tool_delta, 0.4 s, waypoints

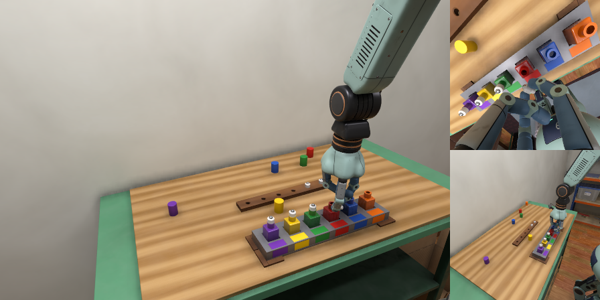R 243 421 579, -4 100 5, 71 6 -70, 23, tips 0 29 102, 14 7 148, -13 7 147. Base. Camera 1376, -3 42 91, 100 6 0

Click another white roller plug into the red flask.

R460442476499498472485t500500500i489498495m511500495 B500500500
